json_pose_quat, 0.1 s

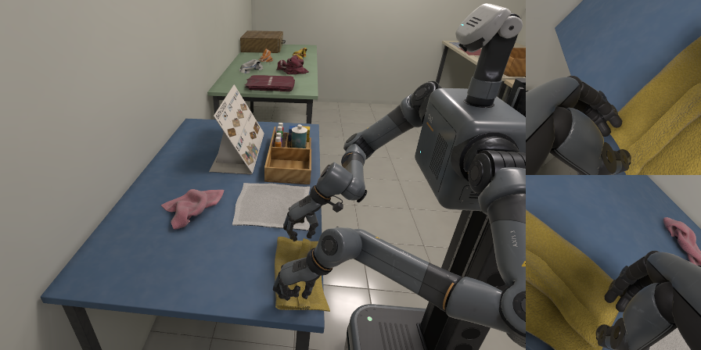R 470 53 54, -10 0 -100, 99 7 -10, 28, tips 17 26 123, 26 71 124, 6 69 124, -13 40 66. L 482 279 50, -9 0 -100, -99 8 9, 28, tips 17 -26 123, 26 -71 124, 6 -70 124, -13 -40 66. Base. Camera 500 901 789, 9 -85 -52, -99 -11 -1
{"right": {"position": [0.470, 0.053, 0.054], "rotation": [0.037, -0.680, -0.732, 0.034], "gripper": 0.028, "thumb": [0.017, 0.026, 0.123], "index": [0.026, 0.071, 0.124], "middle": [0.006, 0.069, 0.124], "ring": [-0.013, 0.040, 0.066]}, "left": {"position": [0.482, 0.279, 0.050], "rotation": [0.033, 0.676, -0.736, -0.028], "gripper": 0.028, "thumb": [0.017, -0.026, 0.123], "index": [0.026, -0.071, 0.124], "middle": [0.006, -0.070, 0.124], "ring": [-0.013, -0.040, 0.066]}, "base": [0.000, 0.000, 0.000]}

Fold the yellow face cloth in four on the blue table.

{"right": {"position": [0.493, 0.052, 0.054], "rotation": [0.042, -0.675, -0.736, 0.039], "gripper": 0.025, "index": [0.026, 0.069, 0.124]}, "left": {"position": [0.501, 0.274, 0.050], "rotation": [0.039, 0.681, -0.731, -0.034], "gripper": 0.024, "index": [0.026, -0.069, 0.125], "middle": [0.006, -0.069, 0.124]}}
